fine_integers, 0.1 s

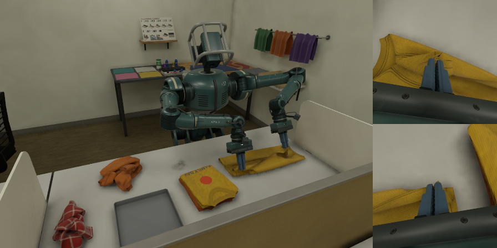R 502 -29 58, 41 -1 -91, 2 -100 2, 3. L 471 237 95, 48 4 -87, 19 -98 7, 3. Base. Camera 1192 -552 706, -83 30 -46, 34 94 0
50249,-2949,5777,30535,416,6613,326,47113,23694,9547,30089,3222,7839,348,0,0,0

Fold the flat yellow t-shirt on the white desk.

49581,-3024,5060,30371,430,7071,0,45598,23716,8229,29801,4332,8274,487,-7,1,0
